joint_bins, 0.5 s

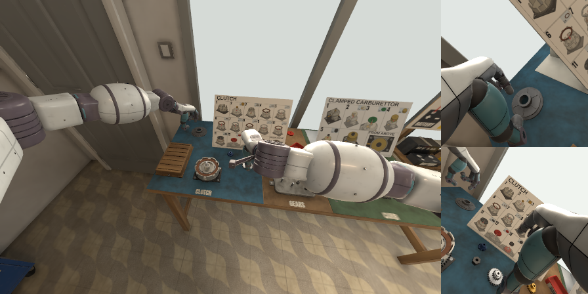R joints 85 46 -83 134 14 -83 79, 620 -54 182, 33 1 -94, 93 14 33, 83, tips 21 -12 152, 22 128 153, 9 54 93. L joints 106 47 -104 79 83 -31 12, 886 266 100, 6 -5 -100, -90 42 -7, 33, tips 24 -23 136, 23 -98 147, 8 -54 93. Torso joints 499. Base. Head 6 46. Camera 184 9 648, 69 8 -72, 11 -99 0

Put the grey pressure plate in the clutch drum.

120 164 132 144 91 135 148 176 128 128 128 128 128 128 128 128 128 110 96 134 76 155 123 92 55 128 126 128 128 132 126 128 128 127 128 128 128 128 128 128
